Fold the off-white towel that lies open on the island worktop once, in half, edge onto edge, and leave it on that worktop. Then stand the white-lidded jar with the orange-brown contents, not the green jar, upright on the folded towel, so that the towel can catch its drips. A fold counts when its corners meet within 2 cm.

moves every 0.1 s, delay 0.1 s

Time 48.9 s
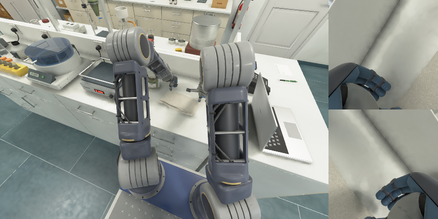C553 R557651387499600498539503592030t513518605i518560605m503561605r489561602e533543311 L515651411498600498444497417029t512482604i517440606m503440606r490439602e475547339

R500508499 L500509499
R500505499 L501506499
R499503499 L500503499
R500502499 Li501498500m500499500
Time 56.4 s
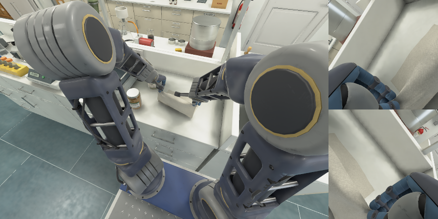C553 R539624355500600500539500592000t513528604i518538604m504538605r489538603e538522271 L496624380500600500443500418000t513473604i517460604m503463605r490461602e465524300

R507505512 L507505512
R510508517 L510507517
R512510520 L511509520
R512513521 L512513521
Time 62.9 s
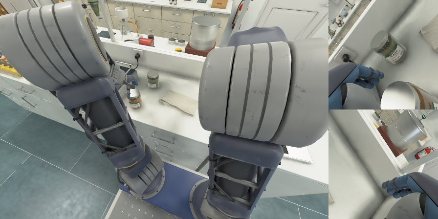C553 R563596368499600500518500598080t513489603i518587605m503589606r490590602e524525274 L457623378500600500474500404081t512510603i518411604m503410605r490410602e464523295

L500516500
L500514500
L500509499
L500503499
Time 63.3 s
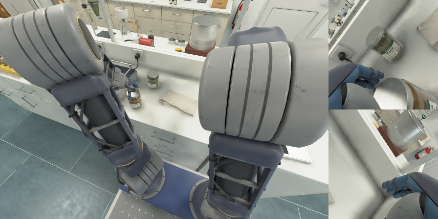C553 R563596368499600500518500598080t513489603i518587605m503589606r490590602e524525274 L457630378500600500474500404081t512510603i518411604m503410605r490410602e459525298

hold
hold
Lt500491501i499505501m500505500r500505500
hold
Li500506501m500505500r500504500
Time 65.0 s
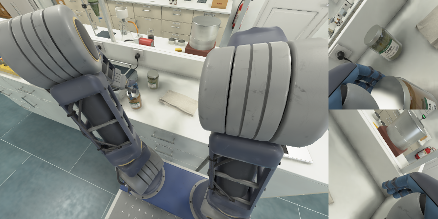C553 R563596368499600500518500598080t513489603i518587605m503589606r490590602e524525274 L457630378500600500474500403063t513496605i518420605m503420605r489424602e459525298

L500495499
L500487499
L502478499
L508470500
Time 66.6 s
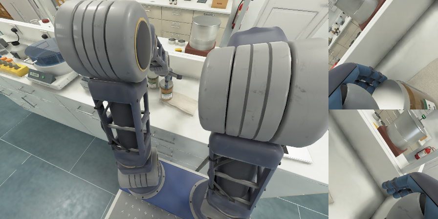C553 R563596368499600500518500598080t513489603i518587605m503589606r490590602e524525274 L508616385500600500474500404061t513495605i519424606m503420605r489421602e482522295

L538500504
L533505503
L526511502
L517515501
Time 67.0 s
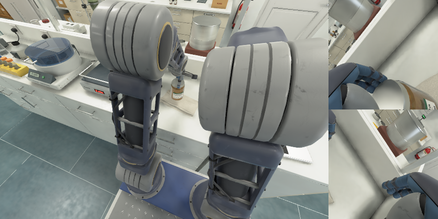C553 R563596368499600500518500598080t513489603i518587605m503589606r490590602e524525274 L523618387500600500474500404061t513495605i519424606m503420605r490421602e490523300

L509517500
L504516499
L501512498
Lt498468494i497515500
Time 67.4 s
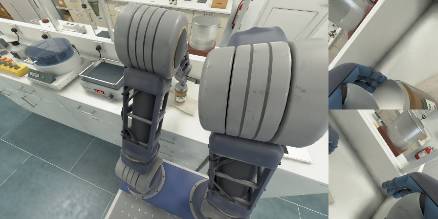C553 R563596368499600500518500598080t513489603i518587605m503589606r490590602e524525274 L527626387500600500474500404061t513495605i519424606m503420605r490421602e496526304

hold
hold
L500498499
hold
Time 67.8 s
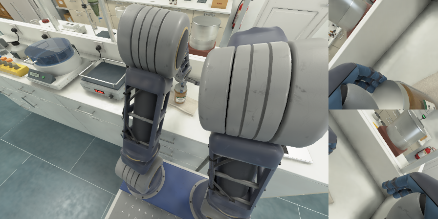C553 R563596368499600500518500598080t513489603i518587605m503589606r490590602e524525274 L527627387500600500474500404061t511496605i518424606m503420605r490421602e497526305

L500500499
L499502499
L499503499
L500503499t501467495i498514500
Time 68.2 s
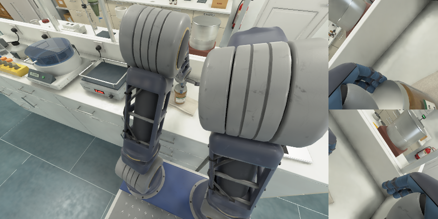C553 R563596368499600500518500598080t513489603i518587605m503589606r490590602e524525274 L527628387500600500474500403061t511496605i518424606m503420605r490421602e497526306

L500503499
L500504499
L499505499
L499497499
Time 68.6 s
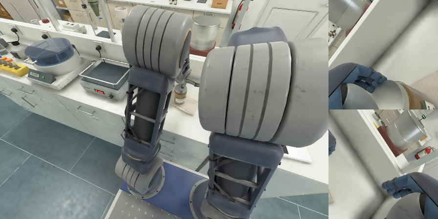C553 R563597368499600500518500598080t513489603i518587605m503589606r490590602e524525274 L527629387500600500474500404061t511496605i518424606m503420605r490421602e498527306

hold
hold
hold
hold
hold
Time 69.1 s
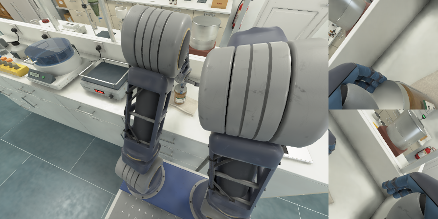C553 R563596368499600500518500598080t513489603i518587605m503589606r490590602e524525274 L527629387500600500474500404061t511496605i518424606m503420605r490421602e498527306

L500500499t501483499i499507500m501506500r501504500
Lt500499500i500500501m500501500r500500501
Lt500502500i500498500m500498500r500498500
Lt499504500i500496500m500496500r500496500
Lt500511499i500491499m500491500r500490500
Lt501514498i500490499m501491500r500492500
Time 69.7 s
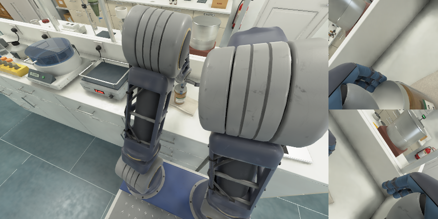C553 R563597368499600500518500598080t513489603i518587605m503589606r490590602e524525274 L527629387500600500474500404069t512500605i518421606m503417605r490418602e498527306

Lt501509498i500493498m501495500r500494500
Lt501503499i500497499
hold
hold
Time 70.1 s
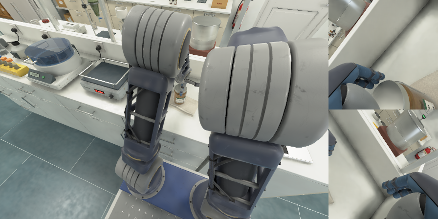C553 R563597368499600500518500598080t513489603i518587605m503589606r490590602e524525274 L527629387500600500474500404081t513511603i518414605m504410605r490410602e498527306

hold
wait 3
L500494499
L500486499
L499477499
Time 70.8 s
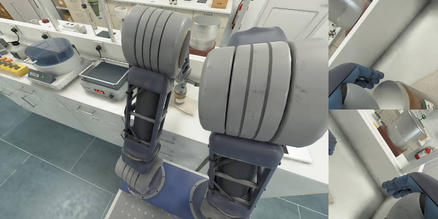C553 R563597368499600500518500598080t513489603i518587605m503589606r490590602e524525274 L527628387500600500474500403081t513510603i518412605m504410605r490410602e498527306

L498471500
L494466502
L488463506
L481463509
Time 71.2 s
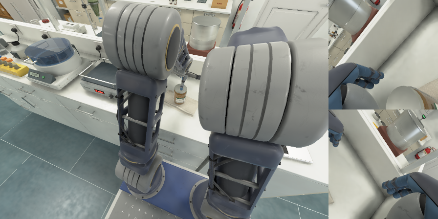C553 R563597368499600500518500598080t513489603i518587605m503589606r490590602e524525274 L526617388500600500474500404081t513510603i518412605m504410605r490410602e492524301

L476466513
L475470514
L478474512
L481478510
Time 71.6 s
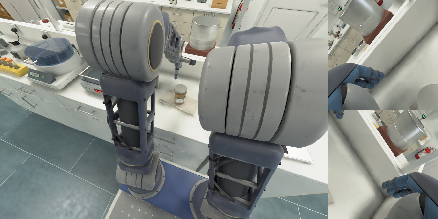C553 R563597368499600500518500598080t513489603i518587605m503589606r490590602e524525274 L517603393500600500474500404081t513510603i518412605m504410605r490410602e486522298

L484482509
L489488506
L495494502
hold
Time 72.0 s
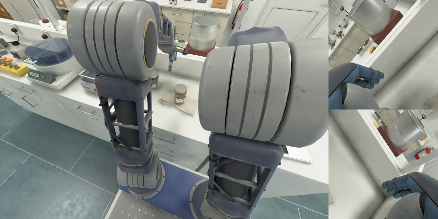C553 R563596368499600500518500598080t513489603i518587605m503589606r490590602e524525274 L510595397500600500474500404081t513510603i518412605m504410605r490410602e484522298

hold
hold
hold
hold
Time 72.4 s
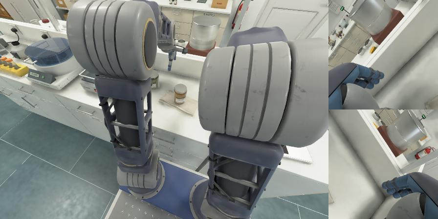C553 R563596368499600500518500598080t513489603i518587605m503589606r490590602e524525274 L510595397500600500474500404081t513510603i518412605m504410605r490410602e484522298

hold
hold
hold
hold
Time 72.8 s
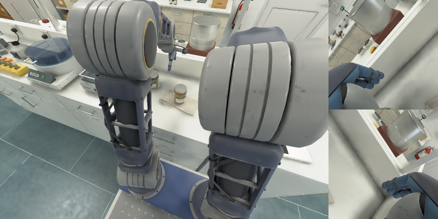C553 R563596368499600500518500598080t513489603i518587605m503589606r490590602e524525274 L510595397500600500474500404081t513510603i518412605m504410605r490410602e484522298

done
